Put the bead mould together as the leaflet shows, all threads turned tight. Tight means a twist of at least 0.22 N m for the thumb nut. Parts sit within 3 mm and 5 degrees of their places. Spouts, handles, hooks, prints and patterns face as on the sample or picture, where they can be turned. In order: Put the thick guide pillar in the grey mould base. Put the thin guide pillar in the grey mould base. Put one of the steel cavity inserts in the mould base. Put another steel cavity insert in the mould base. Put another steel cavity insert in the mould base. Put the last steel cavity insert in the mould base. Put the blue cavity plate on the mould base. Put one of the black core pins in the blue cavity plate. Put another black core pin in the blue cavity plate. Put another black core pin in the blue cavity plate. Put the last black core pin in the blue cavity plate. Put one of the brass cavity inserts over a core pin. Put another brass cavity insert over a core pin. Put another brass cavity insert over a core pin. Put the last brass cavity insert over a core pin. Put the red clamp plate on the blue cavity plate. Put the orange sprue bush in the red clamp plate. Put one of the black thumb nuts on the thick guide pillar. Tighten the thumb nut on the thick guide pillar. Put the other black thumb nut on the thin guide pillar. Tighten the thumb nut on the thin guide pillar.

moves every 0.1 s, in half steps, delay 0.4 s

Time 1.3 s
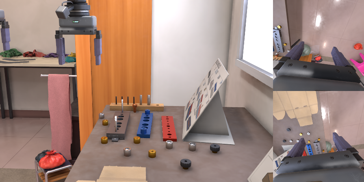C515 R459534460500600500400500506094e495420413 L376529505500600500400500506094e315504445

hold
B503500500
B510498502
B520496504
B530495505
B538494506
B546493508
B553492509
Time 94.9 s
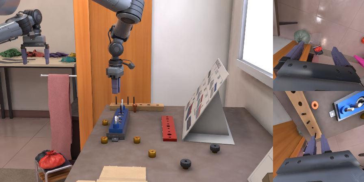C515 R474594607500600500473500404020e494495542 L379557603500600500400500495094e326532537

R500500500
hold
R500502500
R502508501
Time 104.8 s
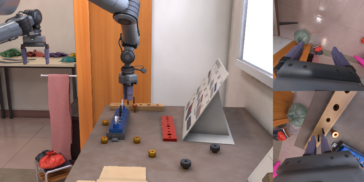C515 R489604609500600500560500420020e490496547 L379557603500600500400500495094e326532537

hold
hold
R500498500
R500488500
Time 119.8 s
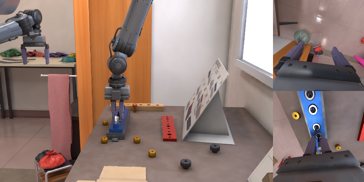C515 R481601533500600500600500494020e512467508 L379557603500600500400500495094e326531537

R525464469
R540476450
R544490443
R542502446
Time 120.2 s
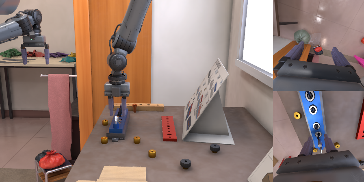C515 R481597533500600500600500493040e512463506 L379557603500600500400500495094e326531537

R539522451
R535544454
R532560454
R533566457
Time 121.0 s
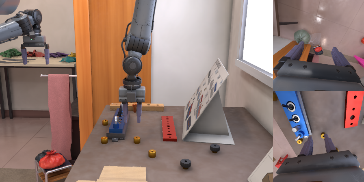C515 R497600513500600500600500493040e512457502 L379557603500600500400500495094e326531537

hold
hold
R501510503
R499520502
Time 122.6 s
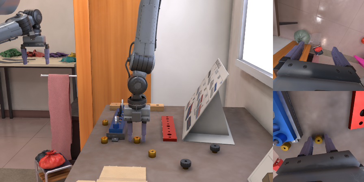C515 R500614508500600500600500494036e512470506 L379557603500600500400500495094e326531537

R500488500
R499472502
R491456513
R481442526
R469432540
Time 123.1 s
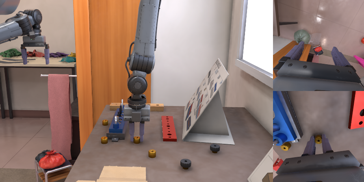C515 R500614508500600500600500494025e512470506 L379557603500600500400500495094e326531537

R460430550
R453440558
R450454563
R451476564
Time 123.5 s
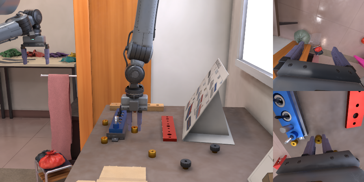C515 R497603512500600500600500494025e512461504 L379557603500600500400500495094e326531537

R454498560
R466512542
R484516521
R496512507
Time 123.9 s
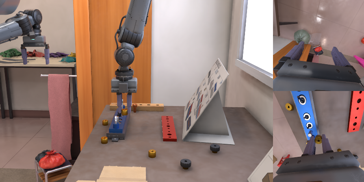C515 R486591527500600500600500494025e512455502 L379557603500600500400500495094e326531537

R499504502
hold
hold
R500502500
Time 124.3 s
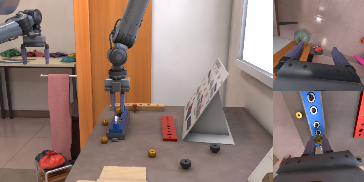C515 R481594533500600500600500494025e512461505 L379557603500600500400500495094e326531537

R500504500497500501500
R500506500
R499508502
R500510500
R500510500
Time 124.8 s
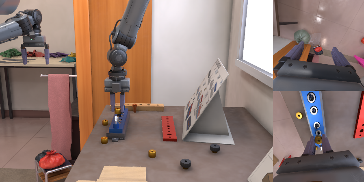C515 R481594533500600500600500494025e512461506 L379557603500600500400500495094e326531537

R500510500
R500510500
R500510500
R501510498
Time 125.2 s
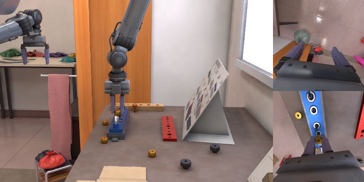C515 R481596533500600499600500494025e512463506 L379557603500600500400500495094e326531537

R501510498
R500510500
R499510502
R500508500
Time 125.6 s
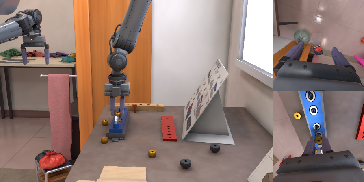C515 R481598533500600499600500494025e512465507 L379557603500600500400500495094e326531537

R500508500
R500510500
R500510500
R500510500
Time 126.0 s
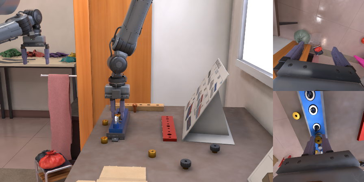C515 R481601533500600499600500494025e512467508 L379557603500600500400500495094e326531537

R500510500
R500510500
R500506500
hold
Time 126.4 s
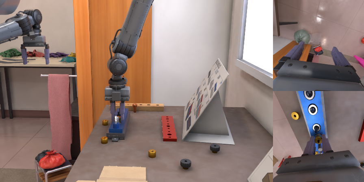C515 R481603533500600499600500494025e512469509 L379557603500600500400500495094e326531537

hold
R500502500500500500511
hold
hold
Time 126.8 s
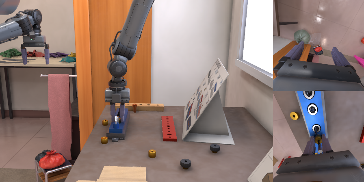C515 R481605533500600499600500494025e512470509 L379557603500600500400500495094e326531537

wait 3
R500494500
R500482500
R502466501500500500504
R500450500500502500500
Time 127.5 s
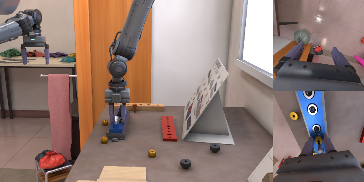C515 R481605533500600499600500494036e512470509 L379557603500600500400500495094e326531537

R495450492500506500500
R489462476500514500500
R483476463500520500500
R482486455500526500500
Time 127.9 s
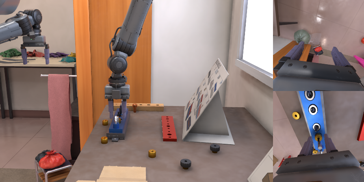C515 R481599533500600499600500494040e512467508 L379557603500600500400500495094e326531537

R479494451500528500500e501488484
R477498447500530500500
R478500453502528501500
R483502460500524500500
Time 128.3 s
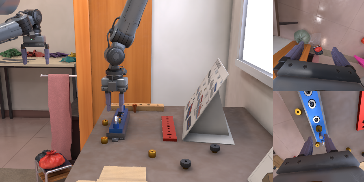C515 R478591526500600499598500479040e512458504 L379557603500600500400500495094e326531537

R486516470500520500500
R487538472500516500500
R490558472501516498500
R488570471501516498500
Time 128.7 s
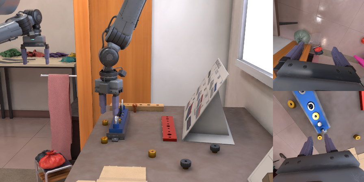C515 R473591516500600499591500459040e512457502 L379557603500600500400500495094e326531537

R489564476500512500500
R493544488502506501500
R499522494
R501508498500502500500
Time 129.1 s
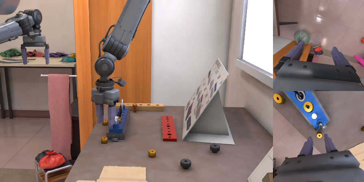C515 R471601510500600500586500449040e512464505 L379557603500600500400500495094e326531537

hold
hold
hold
R501510503
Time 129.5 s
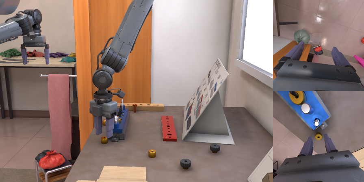C515 R469609508500600500583500445040e511474507 L379557603500600500400500495094e326531537

R501520503
R500524500
R498522499500498500500
R500512500
hold
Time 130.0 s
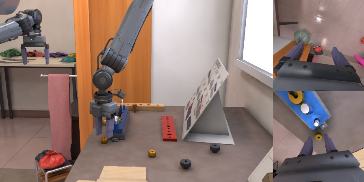C515 R469610508500600500583500444040e511475508 L379557603500600500400500495094e326531537

hold
R500500500500500500460
hold
hold
